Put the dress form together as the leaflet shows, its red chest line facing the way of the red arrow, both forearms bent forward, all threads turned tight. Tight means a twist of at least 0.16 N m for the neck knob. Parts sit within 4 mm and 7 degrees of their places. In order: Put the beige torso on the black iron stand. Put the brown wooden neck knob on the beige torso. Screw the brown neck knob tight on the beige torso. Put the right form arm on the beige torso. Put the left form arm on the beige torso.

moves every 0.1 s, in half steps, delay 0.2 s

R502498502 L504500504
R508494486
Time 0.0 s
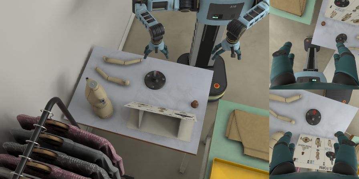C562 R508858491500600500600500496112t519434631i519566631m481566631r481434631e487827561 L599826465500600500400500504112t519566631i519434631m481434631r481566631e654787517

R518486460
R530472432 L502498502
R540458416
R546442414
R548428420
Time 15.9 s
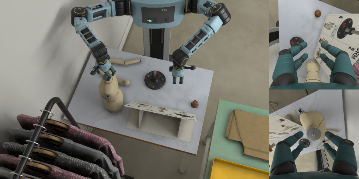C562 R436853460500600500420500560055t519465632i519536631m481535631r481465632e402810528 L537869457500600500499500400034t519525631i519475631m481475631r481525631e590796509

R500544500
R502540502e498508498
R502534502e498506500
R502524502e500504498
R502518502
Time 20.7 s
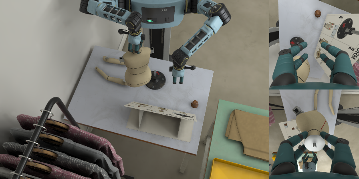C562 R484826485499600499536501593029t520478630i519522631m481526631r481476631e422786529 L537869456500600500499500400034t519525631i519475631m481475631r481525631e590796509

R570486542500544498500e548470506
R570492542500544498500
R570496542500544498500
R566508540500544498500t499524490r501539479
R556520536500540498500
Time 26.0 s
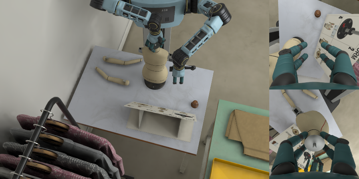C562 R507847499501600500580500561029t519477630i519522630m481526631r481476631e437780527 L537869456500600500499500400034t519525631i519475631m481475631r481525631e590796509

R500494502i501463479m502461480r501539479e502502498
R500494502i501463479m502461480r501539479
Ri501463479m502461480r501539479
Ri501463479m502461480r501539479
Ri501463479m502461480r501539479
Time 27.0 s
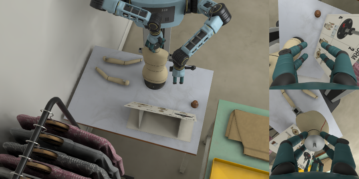C562 R507848499501600499580500561030t519477630i519523630m481526631r481476631e437780527 L538870456500600500499500400034t519525631i519475631m481475631r481525631e591797509

Rt500496500i500505500m500505500r500496500 L568588488e550562488
Rt499488500i500513500m500511500r500489500 L574596488e548562490
R498494502t499487500i500514500m500512500r500488500 L576598488e548566494
R494466500500496500500t499487500i500509500m500506500r500491500 L574598488e542564496
R486438494500490500500t500497500i500503500m500501500r500497500 L574598488e538572496
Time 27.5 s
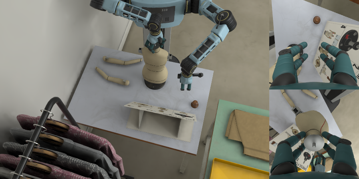C562 R507848499501600500580499560051t519466631i519533631m481535631r481466631e436780527 L552889453499600501499501400034t519525631i519475631m481475631r481525631e602810506

R464424476500472500500t500501500m500498500 L572598488e534570500
R440434456500456502500t500503500r500501500 L568600488
R418468438500446502500 L556602490
R406506428500442502500 L540600492498500498500
R404542428500440502500 L522590496e498562492
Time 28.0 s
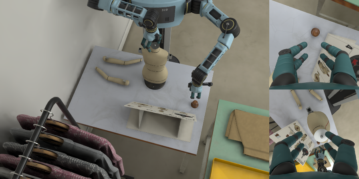C562 R498835492501600500564499577057t519463631i519536631m481537631r481463631e430782528 L568912450499600501499501400034t519525631i519475631m481475631r481525631e609825506

R412566434500440502500 L510576498
R428588448498440502500 L504548500
R446604460498440502500
R462616470498440500500
R472624478498440500500
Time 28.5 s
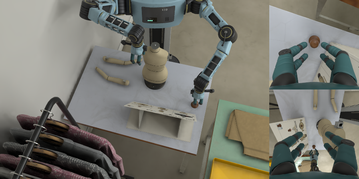C562 R481849477501600501523499597057t518463631i519536631m481536631r481463631e418794522 L571927449500600500499500400034t519525631i519475631m481475631r481525631e608834505

R478628482498440500500e488552476
R482628482498440502500 L500498502
R486624484498442500500
R490616486498446500500
R490602488498452500500
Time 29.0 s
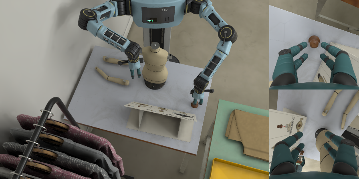C562 R476877472500600501477499597057t518463631i519536631m481536631r481463631e416806516 L571927449500600500499500400034t519525631i519475631m481475631r481525631e609834505

R492584490498462500500
R496552496498476500500
R498524500
R500506502
hold
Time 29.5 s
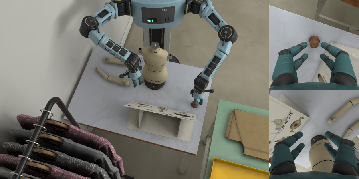C562 R474893470500600501453499588057t518463631i519536631m481536631r481463631e416814513 L571927449500600500499500400034t519525631i519475631m481475631r481525631e609834505

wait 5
L498498502
hold
R500498500 L498498502
hold
hold
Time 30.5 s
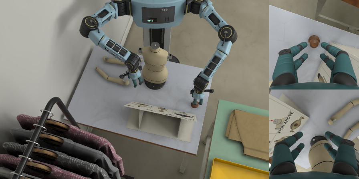C562 R474894470500600500453500588057t518463631i519536631m481536631r481463631e416814513 L571927449500600500499500400034t519525631i519475631m481475631r481525631e608834505

hold
L500514502
L500532502
L500544504
L500546504
L500540502
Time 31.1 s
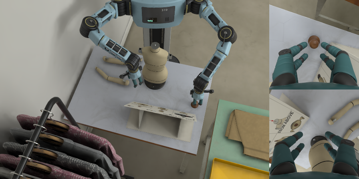C562 R474894469500600500453500588057t518463631i519536631m481536631r481463631e416814513 L571930449500600500499500400034t519525631i519475631m481475631r481525631e607837505

L500532502
L500524502
L500518502
hold
L500504502
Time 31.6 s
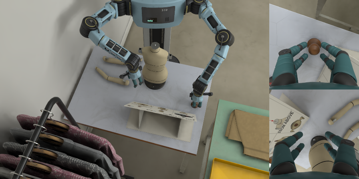C562 R474894469500600500453500588057t518463631i519536631m481536631r481463631e416814513 L571939449500600500499500400034t519525631i519475631m481475631r481525631e605841504

hold
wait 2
Lt500495500i500506500m500506500r500494500
hold
Lt500494500
Lt500494500i500506500m500506500r500494500
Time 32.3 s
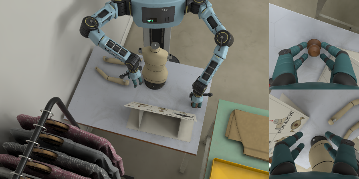C562 R474894469500600500453500588057t518463631i519536631m481536631r481463631e416814513 L571940449500600500499500400030t519523631i519477631m481477631r481523631e605842504

Lt500495500i500506500m500506500r500494500
Lt500494500i500506500m500506500r500494500
Lt500494500i500506500m500506500r500494500
Lt500498499i500503499m500504499r500497499
Lt500495497i500509496m500510496r500491496
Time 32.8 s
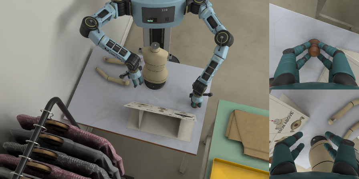C562 R474894469500600500453500588057t518463631i519536631m481536631r481463631e416814513 L571940449500600500499500400015t519516632i519484632m481484632r481516632e605842504

Lt500491496i500515493m500516493r500485493
L500486504t500489495i500517492m500517492r500483492
L498464504i500515493r500485493
L494436506500496500500
L490414512500490500500t499491497e520448506
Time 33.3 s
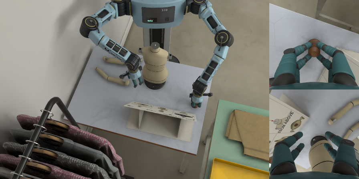C562 R474894469500600500453500588057t518463631i519536631m481536631r481463631e416814513 L571938449500600500499500400011t519514630i519486631m481486631r481513631e606840504

L484398518500482502500e520440510
L476388524500478500500
L468382532502476500500
L462382536502476500500
L456384540502476500500
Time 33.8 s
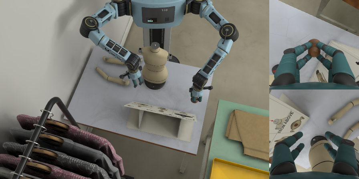C562 R474894469500600500453500588057t518463631i519536631m481536631r481463631e416814513 L568918452500600499510499400011t519514630i519487630m481486631r481513631e611827507

L454386544502474500500
L452386546502474500500
L450388548502474500500
L450388548502476500500e488446510
L448388546502476500500e484446510
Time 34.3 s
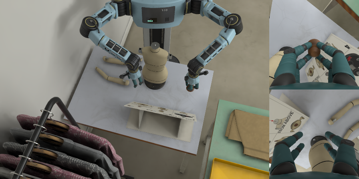C562 R474894469500600500453500588057t518463631i519536631m481536631r481463631e416814513 L558892461500600499529499404011t519514630i519487630m481486631r481513631e613815512

L448388546502476500500e480446510
L448390548502476500500e476450508
L448388548502476500500e474450510
L448390548502474500500e470450510
L448390548502474502500e466450510
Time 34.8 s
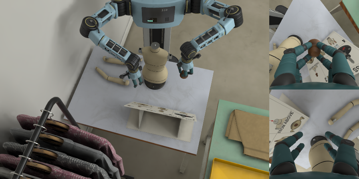C562 R474894469500600500453500588057t518463631i519536631m481536631r481463631e416814512 L547868471500600499546499411011t519514630i519487630m481486631r481513631e609803514

L444392550502474502500e462448512
L438396552502476502500
L432402554502476500500
L424412558502476500500
L416422562502474500500
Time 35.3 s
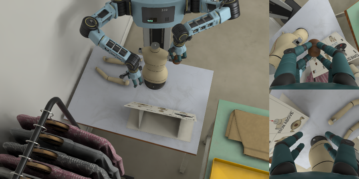C562 R474894469500600500453500588057t518463631i519536631m481536631r481463631e416814512 L534844482500600499562499422011t519514630i519487630m481486631r481513631e601792518

L410436564502476500500
L408452562502476502500
L414474556500480502500
L430498546500482502500
L452510534500488502500
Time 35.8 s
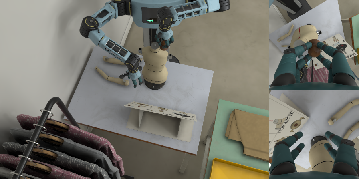C562 R474894469500600500453500588057t518463631i519536631m481536631r481463631e416814512 L515829494501600500576499435011t519514630i519487630m481486631r481513631e585782520

L476510518
hold
hold
hold
hold
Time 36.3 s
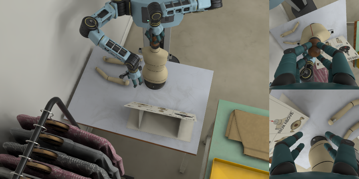C562 R474894469500600500453500588057t518463631i519536631m481536631r481463631e416814512 L507830499500600500580500440011t519514630i519487630m481486631r481513631e580781520

hold
L502500502
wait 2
Li501514494m501515493r501485493
hold
L504500504
Li501514494m501515493r501485493
Li501514494m501515493r501485493
L502498502i501514494m501515493r501485493
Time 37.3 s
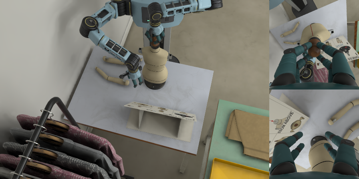C562 R474894469500600500453500588057t518463631i519536631m481536631r481463631e416814512 L507831500500600500580500440011t519514630i519487630m481486631r481513630e581781520

Li501514494m501515493r501485493
Li501514495m501515494r501485494
Li501514494m501515494r501485494
L500504500i501514494m501515494r501485494
L500506498i501514494m501515493r501485494
L500506498i501514494m501515493r501485494
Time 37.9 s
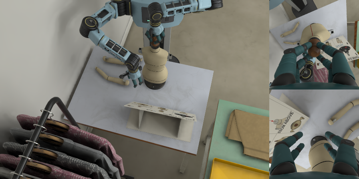C562 R474894469500600500453500588057t518463631i519536631m481536631r481463631e416814512 L507831499500600500580500440011t519514630i519486631m481486631r481513630e581781520

Li501514494m501515493r501485494
Li501514494m501515494r501485494
Li501514494m501515494r501485494
Li501514494m501515494r501485494
Li501514494m501515494r501485494
Li501514494m501515494r501485494
Li501514494m501516493r501485494
Li502515494m501516493r502485494
Li502515494m502516494r502485494
Li502514494m502515494r502485494
Li502514494m502515494r502485494
Li502514494m502515493r502485493
L502500502i502514494m502516493r502485493
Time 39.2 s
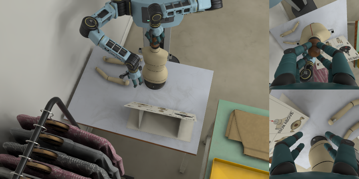C562 R474894469500600500453500588057t518463631i519536631m481536631r481463631e416814512 L507831499500600500580500440011t519514630i519486631m481486631r481513631e580782520

L504504502i502514494m502516493r502485493
L504508502i502514494m502515493r502485494
L502510502i502514494m502515493r502485494
L502512502i502514494m502515493r502485494
L502512502i502514494m502515494r502485494
L502512502i502514494m502515493r502485493
L502512502i502514494m502515493r502485493
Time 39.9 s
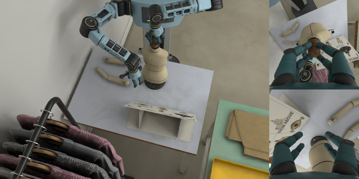C562 R474894469500600500453500588057t518463631i519536631m481536631r481463631e416814512 L507834499500600500580500440011t519514630i519486631m481486631r481513631e581782519

L502512502i502514494m502515493r502485493
L502498502i502514494m502515494r502485494
Li502514494m502515494r502486494
Li502514494m502515494r502485494
Li502514494m502515493r502485493
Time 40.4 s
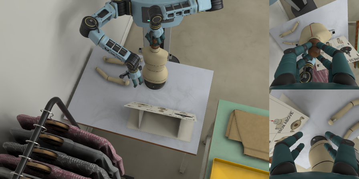C562 R474894470500600500453500588057t518463631i519536631m481536631r481463631e416814512 L507835499500600500580500440011t519514630i519487630m481486630r481513630e581782519

Li502514494m502515493r502485493
Li502514494m502515493r502485493
L502500502500504500500t499490496i502516493m502517493r502484493
L500500502500540500500t499489495i502517492m502518492r502483492
L500502502500582500500i502517492m502518492r502482492
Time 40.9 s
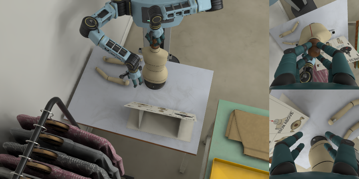C562 R474894469500600500453500588057t518463631i519536631m481536631r481463631e416814512 L507835499500600500580500440011t519514630i519487630m481486630r481513630e581782519

L500502502500614500500i502517493m502518492r502482492
L502502502500624500500i502517492m502518492r502482492
L502502504500628500500i502517492m502518492r502482492
L502502504500628500500i502517492m502518492r502482492
L500502504500628500500i502517492m502518492r502482492
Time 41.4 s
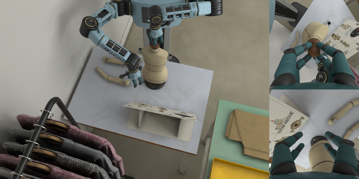C562 R474894469500600500453500588057t518463631i519536631m481536631r481463631e416814512 L507835499500600500523500403010t519513630i519487630m481486630r481513630e582789512

L500502504500628500500i502517492m502518492r502482492
L502502504500628498500i502517492m502518492r502482492
L502502504498628498500i502517492m502518492r502482492
L502502504500628500500i502517492m502518492r502482492
L502502504500630500500i502517492m502518492r502482492
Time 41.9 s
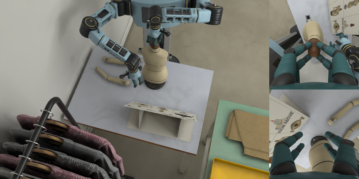C562 R474894469500600500453500588057t518463631i519536631m481536631r481463631e416814512 L507835499500600500431500428010t519513630i519487630m481486630r481513630e581797506

L504502502500630500500i502517492m502518492r502482492
L504502502500628500500i502517492m502518492r502482492
L502502502500628500500i502517492m502518492r502482492
L502502504500628500500i502517492m502518492r502482492
L502502502500628500500i502517492m502518492r502482492
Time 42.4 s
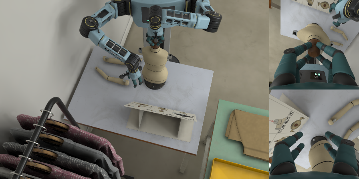C562 R474894469500600500453500588057t518463631i519536631m481536631r481463631e416814512 L507835499500600500402500519010t519513630i519487630m481486630r481513630e579804502

L504502502500628500500i502517492m502518492r502482492
L502500502500628500500i502517492m502518492r502482492
L502502502500628500500i502517492m502518492r502482492
L502502502500628500500i502517492m502518492r502482492
L502502502500628500500i503517492m502518492r502482492
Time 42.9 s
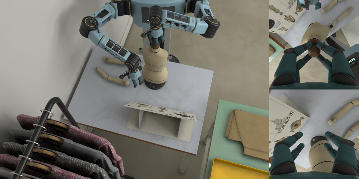C562 R474894469500600500453500588057t518463631i519536631m481536631r481463631e416814512 L507835499500600500462500592010t519513630i519487630m481486630r481513630e577811499

L502500502500630500500i503517492m503518492r503482492
L502500502500630500500t498490496i503517492m503518492r503482492
L502502500500628500500i503517492m503518492r503482492
L502502502500622500500i503517492m503518492r503482492
L502502502500588500500i503517492m503518492r503482492
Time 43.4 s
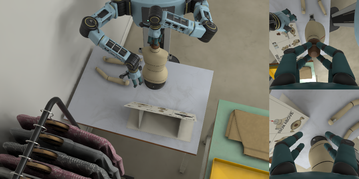C562 R474894469500600500453500588057t518463631i519536631m481536631r481463631e416814512 L507835499500600500557500582010t519513630i519487630m481486630r481513630e575816498

L502502502500546500500i503517492m503518492r503482492
Li503517492m503518492r503482492
Li503517492m503518492r503482492
Li503517492m503518492r503482492
L502500502500500500500i503517492m503518492r503482492
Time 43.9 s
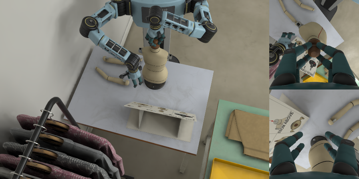C562 R474894469500600500453500588057t518463631i519536631m481536631r481463631e416814512 L507835499500600500589500545010t518513630i519487630m481486630r481513630e575816498

Li503517492m503518492r503482492
Li503517492m503518492r503482492
Li503517492m503518492r503482492
Li503517492m503518492r503482492
Li503517492m503518492r503482492
Li503517492m503518492r503482492
Li503517492m503518492r503482492
Li503517492m503518492r503482492
Lt500495498i501509496m501510496r501491496
Lt500499500i500499500m500501500r500501500e504494502
L502502502500498500500t500502500i500498500m500498500r500502500
Lt500504500i500496500m500496500r500504500e506486504
L502502502500474500500t500504500i500496500m500496500r500504500e518464512
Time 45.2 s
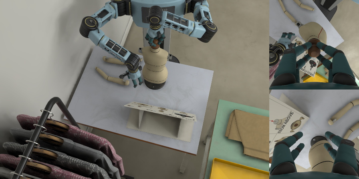C562 R474894469500600500453500588057t518463631i519536631m481536631r481463631e416814512 L507835499500600500589500545013t519515630i519485631m481485631r481515631e575815498

L502500502498432500500e532424530
L502498504498394500500e534402546
L502496504500374502500t499501500e526416544
L502496502500370502500r500501500
L502498502500370502500t500501500i500499500m500499500r500502500
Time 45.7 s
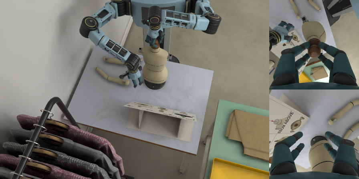C562 R474894469500600500453500588057t518463631i519536631m481536631r481463631e416814512 L507836499501600500553500585021t519519630i519481631m481481631r481519631e580800504

L502500500498370502500i500498500e506468522
L502498502498370502500t500501500m500499500
L502498504500370500500m500499500
L502498504500370500500e502466526
L502498504500370500500
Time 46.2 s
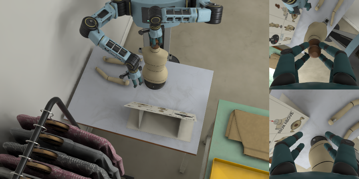C562 R474894469500600500453500588057t518463631i519536631m481536631r481463631e416814512 L507836499500600500456500590024t518520630i519480631m481480631r481520631e582792510

L502498502498370500500
L502498502498370500500
L502500502498370500500
L502500502498370502500
L502500504498370502500
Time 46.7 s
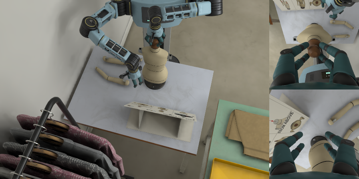C562 R474894469500600500453500588057t518463631i519536631m481536631r481463631e416814512 L507836499501600500401501511025t518520631i519479631m481480631r481520631e581785516

L502498504500370500500
L502498504500370500500e486468538
L500498502500370500500
L500498502500370500500
L502498502500370500500e480470544
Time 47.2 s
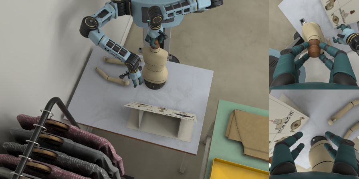C562 R474894469500600500453500588057t518463631i519536631m481536631r481463631e416814512 L507836499500600500438500421025t518520631i519479631m481480631r481520631e579778524

L502500502498370500500e484478534
L502500502498370500500e490486520
L502498502500370500500e498498502
L502498502500370500500e498500500
L502500502500370500500e498502500
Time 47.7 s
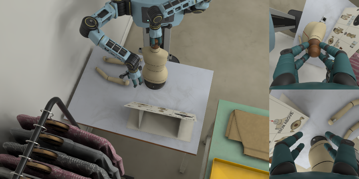C562 R474894469500600500453500588057t518463631i519536631m481536631r481463631e416814512 L507835499500600500534500406025t518520631i519479631m481480631r481520631e577774530

L502500502500394500500e500502496
L502500504500438500500
hold
hold
L502498502
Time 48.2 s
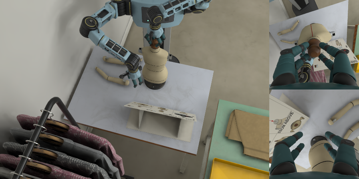C562 R474894469500600500453500588057t518463631i519536631m481536631r481463631e416814512 L507836499501600500585499448025t518520631i519479631m481480631r481520631e577774530

hold
Lt500496500i500504500m500505500r500496500
hold
L502500502
Lt500496500i500504500m500505500r500496500
L502500502500502500500t500501500i500504500m500500501r500496500
Lm500499500r500496500
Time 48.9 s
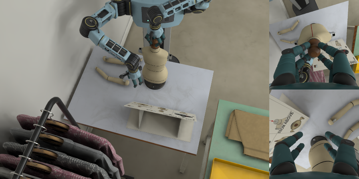C562 R474894469500600500453500588057t518463631i519536631m481536631r481463631e416814512 L507835499501600500585500448017t518517631i519483631m481484631r481517631e577774530

L502500502500526502500t500498499m500504498r500498499
L502500502500566502500t500492498i500510496m500512495r500490496
L502500502500602500500t500488496i500517493m500519492r500484493
L502498502500620500500t500488496i500519491m500519492r500481492
L502498502500626500500r500482492
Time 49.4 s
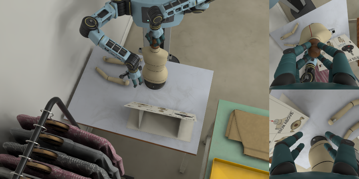C562 R474894469500600500453500588057t518463631i519536631m481536631r481463631e416814512 L507836499500600500563500423013t518514630i519485631m481486630r481514630e578776526

L502498502500626500500t500490496m500517493
L502498504500626500500
L502498504500626500500m500516493e506532468
L502498502500626500500
L502498502500626500500
